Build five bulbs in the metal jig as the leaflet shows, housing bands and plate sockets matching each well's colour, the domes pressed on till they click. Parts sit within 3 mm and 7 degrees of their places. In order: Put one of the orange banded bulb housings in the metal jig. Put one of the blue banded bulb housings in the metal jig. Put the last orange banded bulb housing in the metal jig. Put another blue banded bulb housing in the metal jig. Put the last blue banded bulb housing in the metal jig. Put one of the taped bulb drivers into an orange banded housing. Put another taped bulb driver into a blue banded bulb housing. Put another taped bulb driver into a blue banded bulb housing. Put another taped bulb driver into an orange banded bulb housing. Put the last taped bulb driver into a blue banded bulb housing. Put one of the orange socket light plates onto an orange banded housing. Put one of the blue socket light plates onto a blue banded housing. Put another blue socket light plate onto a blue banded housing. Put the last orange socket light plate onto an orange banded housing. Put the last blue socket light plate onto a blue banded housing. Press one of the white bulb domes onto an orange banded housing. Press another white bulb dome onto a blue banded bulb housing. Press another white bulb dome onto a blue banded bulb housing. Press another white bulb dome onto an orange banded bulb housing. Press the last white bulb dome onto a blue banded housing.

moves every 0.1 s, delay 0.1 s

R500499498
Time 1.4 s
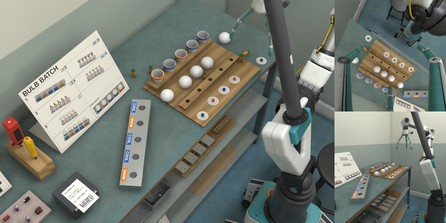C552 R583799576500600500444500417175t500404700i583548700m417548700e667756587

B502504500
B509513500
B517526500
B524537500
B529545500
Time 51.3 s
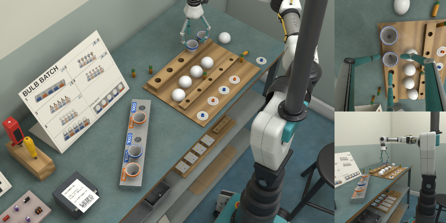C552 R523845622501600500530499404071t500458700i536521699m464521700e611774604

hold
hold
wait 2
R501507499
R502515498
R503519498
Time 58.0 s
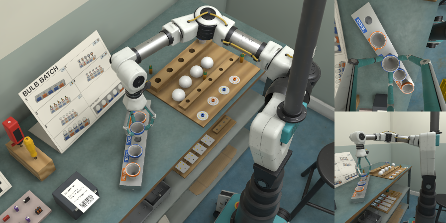C552 R469843498500600499546499411050t500470699i528516699m473517699e533768561

hold
R500504498
R499509498
R499512499
R499512499
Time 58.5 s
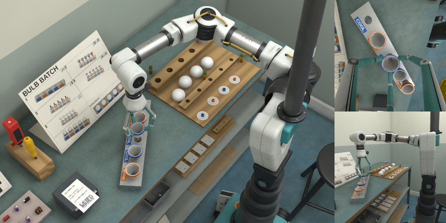C552 R469845498500600500546499411050t500470699i527516699m472517699e532769560

R500513499
R500514498
R500515499
R501514499
R501509498
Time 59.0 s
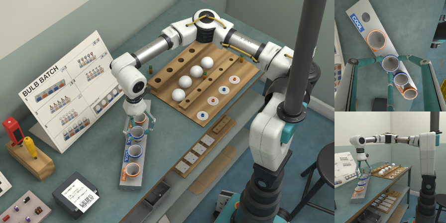C552 R468851498500600500546499411050t500470699i527516699m472517699e532772560

hold
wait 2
Rt500508498i488494497m512494497
Rt500501500i500500501m500500501
Rt500499500i501500500m499500500
Rt500499500i501501500m499501500
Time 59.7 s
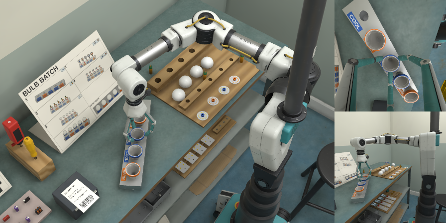C552 R468853498500600500546499411053t500469699i528517700m471517700e532773560

R500500499t500498500i501501500m499501500
Rt500498500i502501500m498501500
Rt500491500i507504500m493504500
Rm494503500
hold
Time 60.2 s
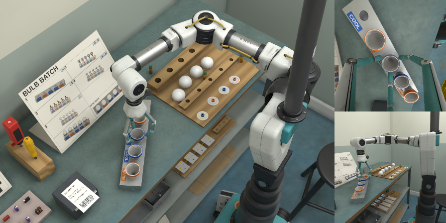C552 R468853498500600499546499411065t500462699i533520700m466520700e532773560

hold
R500493499
R501481500
R506474510
R515475526500502500500e518485522
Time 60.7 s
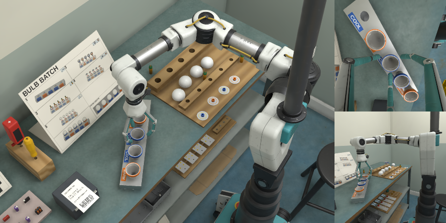C552 R468850498500600499546499411070t500459699i536521700m464521700e533771561

R523483544
R529490556500503500500
R532495561500503499500
R532496562501504499500
R532497561501504499500
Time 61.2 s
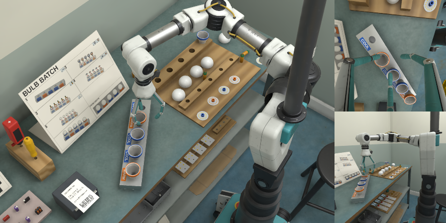C552 R478844519500600499543499410070t500459699i536521700m464521700e549768579

R532497561
R532498561500503499500
R532498562500504499500
R532498561500504500500e553500527
R532498561501504500500e551502523
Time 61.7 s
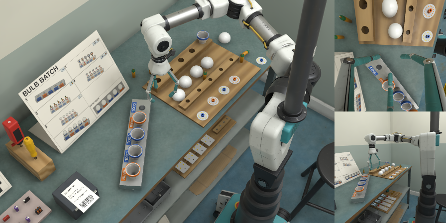C552 R492843547500600499538499407070t500459699i536521700m464521700e570769594

R532497561501503500500e551502520
R532498562501503499500e549506517
R532497562500503499500e549503514
R532497562500504499500
R532497561500504500500
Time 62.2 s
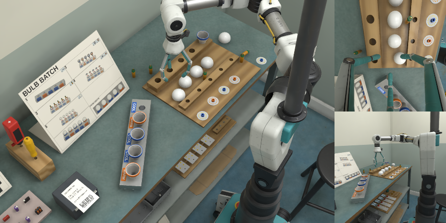C552 R505843574500600499533499406070t500459699i536521700m464521700e592769601

R532497561501503500500
R532497561501503500500
R532497561501503500500
R532497562501504500500
R532497562501504499500
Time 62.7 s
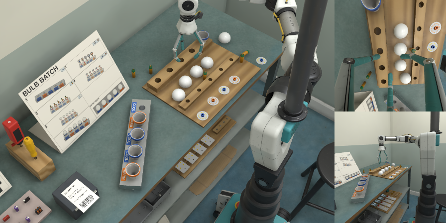C552 R518842601500600499528499404070t500459699i536521700m464521700e609772604

R532497561501504499500
R532498561501503500500e520501500
R531498559501503500500
R529499554501503500500
R523502542
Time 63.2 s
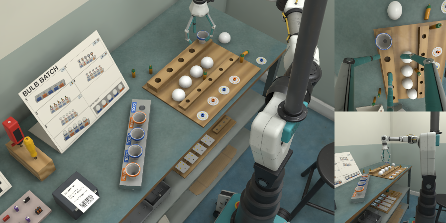C552 R532842628500600499523499403070t500459699i536521700m464521700e618773604

R515507526501502500500
R507508513
R502506504
hold
hold
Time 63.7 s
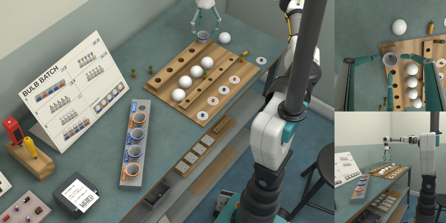C552 R536845638500600500521500402070t500459699i536521700m464521700e619774604

hold
hold
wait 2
R501507498
R502515497
R503519497
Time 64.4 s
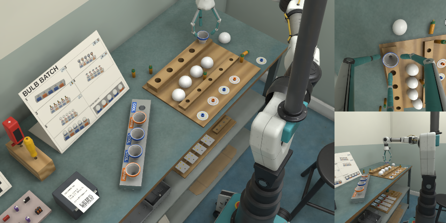C552 R537847638500600500521500402070t500459699i536521700m464521700e619775604

R502516498
R501510498
hold
hold
hold
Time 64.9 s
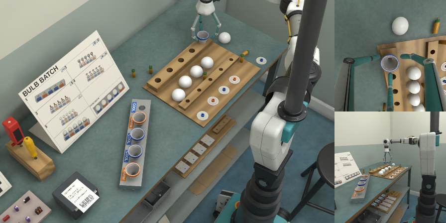C552 R537852638500600500521500402070t500459699i536521700m464521700e620776604

hold
Rt500505500i496497500m504497500
hold
Rt500505500i496497500m504497500
Rt500505500i495497500m505498500
Rm505498500
Rt500505500i495497500m505498500
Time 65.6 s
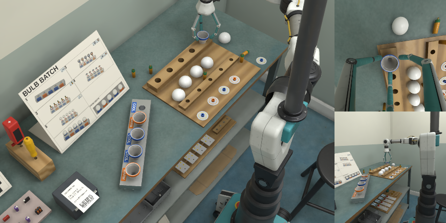C552 R537852638500600500521500402055t500467699i529517700m470517700e620777604

Rt500505500i495497500m501499500
Rt500502500i496498499m504497499
Rt500508498i488493497m513492497
Rt500515496i481489494m521488494
Rt500517495i479488493m523487493
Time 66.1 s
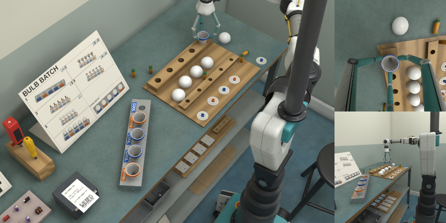C552 R537852638500600500521500402051t500469699i527516700m472516700e620777604

Ri479488493
Rt500515496
Rm523487493
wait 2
R500487499
R499477497
R493471488
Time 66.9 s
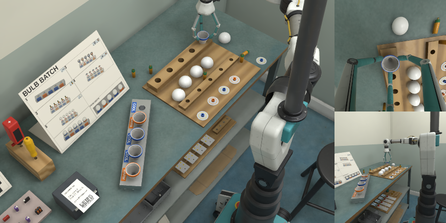C552 R537850638500600500521500402050t500470698i527516699m472516700e620776604

R486473476500499500500
R475482462e486490500
R468489452e479493501
R464495446500499499500e476494500
R464498444500498499500
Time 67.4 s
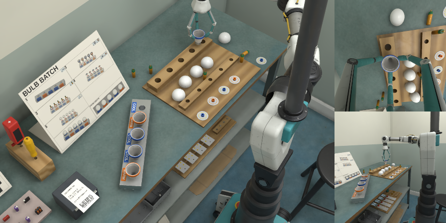C552 R528842625500600500522500402050t500470698i527516699m472516700e614772604

R463497443
R463498442499498500500
R462497443
R462497443t500514497i478488494m523488493
R463497443499499501500e461494494
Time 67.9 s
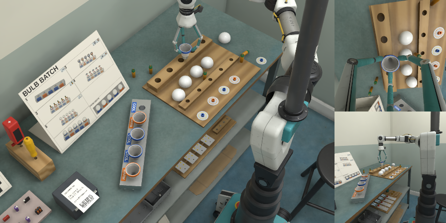C552 R512842601501600500524500403050t500470698i527516699m472516700e599771603

R464498443500498501500e462496493
R464497444e460496491
R463497443e456496488
R463497443499498500500
R463497443
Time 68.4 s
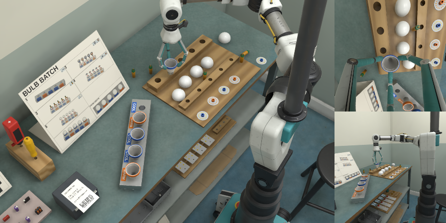C552 R497841577500600500526500403050t500470698i527516699m472517699e580768598

R463498444
R463498444500499501500
R463498443500498501500
R464498444
R467498448
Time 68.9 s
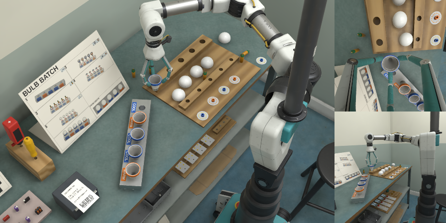C552 R481841553501600499529499404050t500470698i527516699m472517699e560767588

R471500455500499500500
R480504468
R489507481i478489493m523488493
R496507492500500501500
hold
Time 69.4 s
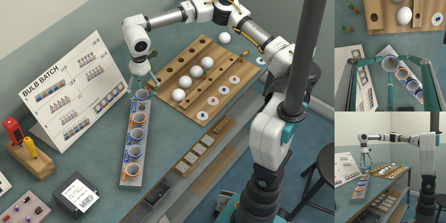C552 R471842538501600500530499404050t500470698i527516699m472517699e549768580

hold
hold
hold
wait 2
R500504499
R499509500
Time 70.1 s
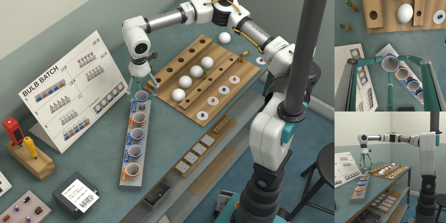C552 R471843538500600499530499404050t500470698i527516699m472517699e550769580

R499512500
R499512500
R500513499m524489493
R500514499
R500514498
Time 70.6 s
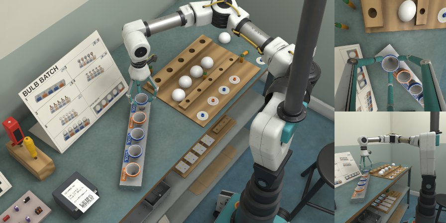C552 R470849538500600499530499404050t500470698i527516699m472517699e549772580

R501514499
R501513499
hold
hold
Rt500510498i483492496m517491495
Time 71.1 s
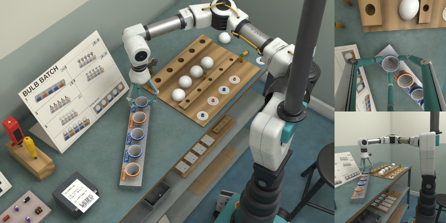C552 R471853538500600499530499404050t500470698i527516699m473517699e549774580

R500500499t500503500i494497499m506497499
Rt500499500i501500500m500501500
Rt500499500i501501500m499501500
Rt500499500i501501500m499501500
Rt500498500i501501500m498501500
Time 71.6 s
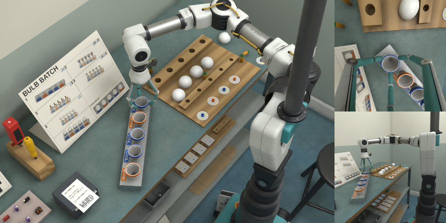C552 R471853538500600499530499404055t500468699i530517699m471519700e549774580

Rt500494500i505503500m495502500
Rt500492500i506504500m494503500
Ri505503500m495502500
Rt500496501
R500497499
R500491499
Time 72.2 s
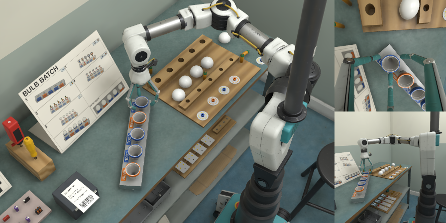C552 R471853538500600499530499404070t500459699i536521699m464521699e549774580

R500485499
R501482499
R501484498
R501489498
hold
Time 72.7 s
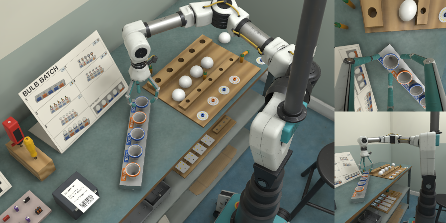C552 R471848538500600499530499404070t500458700i536521699m464521699e549771580

hold
hold
R500499499
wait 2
R498496508501498500500t500503500i498499500m502498500
R496493519501496500500t500509500i493496500m507495500
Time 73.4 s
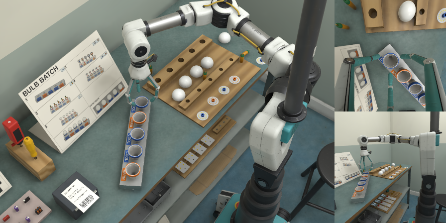C552 R470847539500600499530499405070t500459700i535521699m465521699e549771580

R492493537500492500500t500512500i490494500m510494500
R489496552500489500500t500512500i490494500m510494500
R486500562500488500500t500513500i490494500m510494500
R485501566500487500500t500513500i490494500m510494500
R485502567501486500500t500506500i491495500m509495500
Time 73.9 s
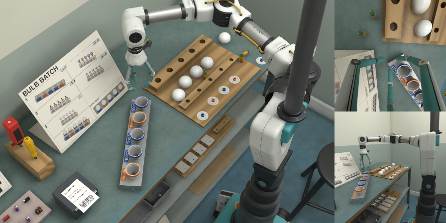C552 R465846560501600499544499410031t500480700i520512699m480511700e551772582

R485502566501486500500t500504500i496498500m504498500
R487502561501487501500t500503499m502499499
R489503553501488501500t500509497i493496497m508496497
R492506537501492501500t500501500i499499500m501499500
R496510521t500497501
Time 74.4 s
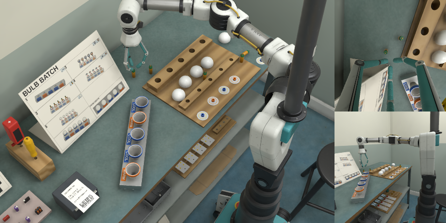C552 R459848586501600499560499420013t500488698i512507698m489507698e548775580

R498509508
R500505502
hold
hold
hold
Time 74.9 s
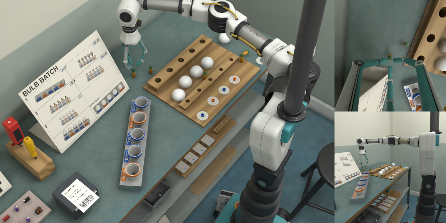C552 R459850588500600500560499420020t500484699i514508699m486508699e548776580

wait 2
R501507500500505500500
R501516501500509500500
R501520501500508500500
R501517500
R501510498
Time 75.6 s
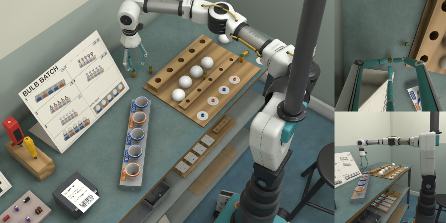C552 R459856589500600499554499416020t500484699i514508699m486508699e548779580

hold
hold
hold
Rt500502500i498499500m502499500
Rt500505500i496498500m504498500
hold
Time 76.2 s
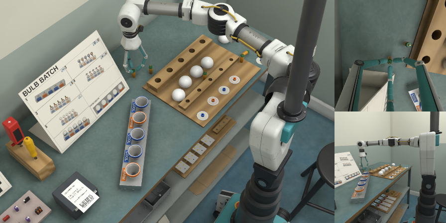C552 R459858589500600499554499416016t500486699i512507699m488507699e548780580

Rt500505500i496498500m504498500
Rt500505500i496498500m504498500
Rt500505500i496498500m504498500
Rt500499500i496498500m504498500
Ri496497500m504497500
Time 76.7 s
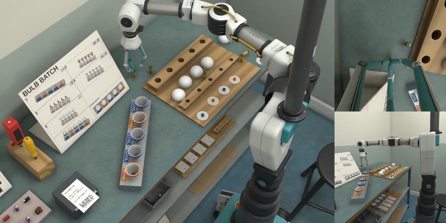C552 R459857589500600499554499416004t500492700i507504700m493504700e548780580

Rt500502499i498499499m502499499
Rt500508498i493497497m507497497
hold
Ri493496497m507496497
Rt500504499
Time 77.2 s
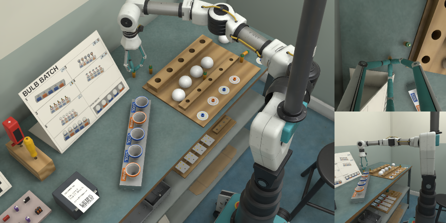C552 R459857589500600499554499416002t500493699i507504699m493504699e548780580

hold
Ri493496497m507496497
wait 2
R500488499
R501475497
R501458489
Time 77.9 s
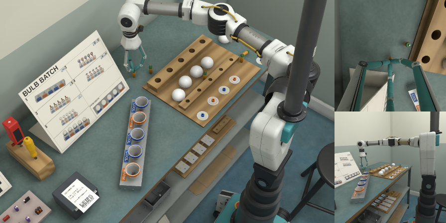C552 R459856589500600499554499416002t500493699i507504699m493504699e548778580

R502449478
R502453461500497500500
R503463448500494499500e500478496
R504477437500492499500i492497497m508497497
R504486432500492499500
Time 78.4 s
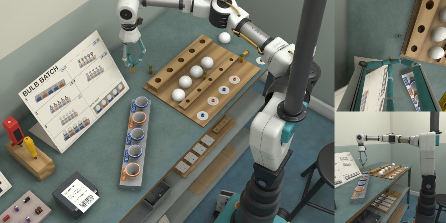C552 R459838576500600500557500418002t500493699i507504699m493504699e549768579

R505493430500493500500t500505498i493496497m507496497
R504494430500493500500
R505495430499493500500
R505495429499493500500
R505496430499493499500
